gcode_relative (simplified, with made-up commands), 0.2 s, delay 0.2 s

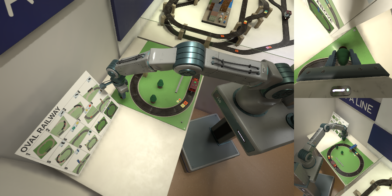R 654 -299 862, 0 0 -100, 34 -94 0, 41. Base. Camera 652 192 1617, -16 -48 -86, -96 28 2

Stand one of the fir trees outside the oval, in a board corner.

G91 G1 X0.9 Y0.2 Z-7.1 A0.0 B0.0 C0.5 S34.5
